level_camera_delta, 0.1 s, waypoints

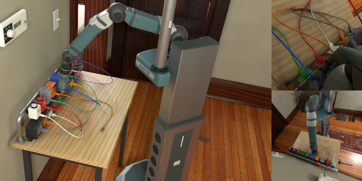R -306 1087 1598, -19 79 58, -14 56 -82, 0, tips 19 36 107, 19 56 108, 7 45 63. Base. Camera 1216, 6 55 83, 99 -11 0

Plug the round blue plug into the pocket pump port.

R488496504500501500500t502523484i506477481m500500500
